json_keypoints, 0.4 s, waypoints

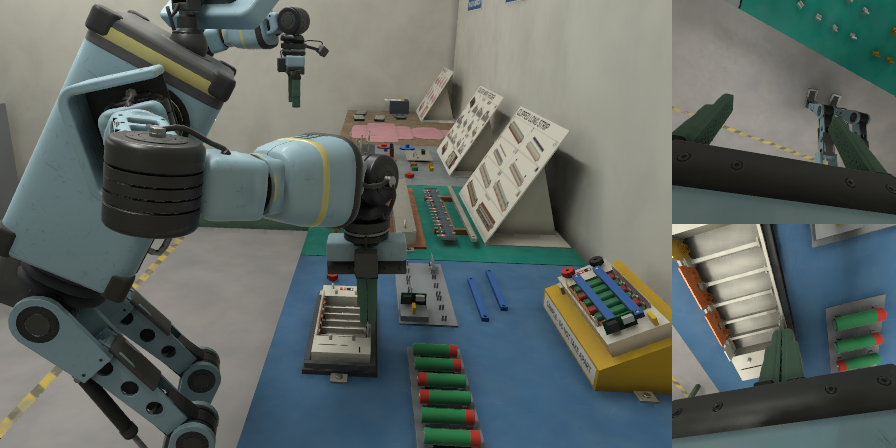R 394 -417 858, 5 -3 -100, 97 -22 5, 0. L 365 446 1071, 0 0 -100, 0 -100 0, 110. Base. Camera 220 -1155 1257, 16 93 -32, 99 -16 2
{"right": {"points": [388.7, -413.2, 978.1, 384.4, -414.4, 857.7, 403.9, -418.9, 858.7]}, "left": {"points": [364.9, 446.1, 1191.2, 364.8, 381.2, 1071.1, 364.8, 511.2, 1071.2]}, "base": [0.0, 0.0, 0.000]}

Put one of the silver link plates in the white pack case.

{"right": {"points": [394.3, -414.4, 968.2, 384.4, -414.4, 848.2, 403.9, -418.9, 848.3]}, "left": {"points": [365.4, 446.0, 1191.7, 365.5, 381.0, 1071.7, 365.4, 511.0, 1071.7]}, "base": [0.0, 0.2, 0.000]}
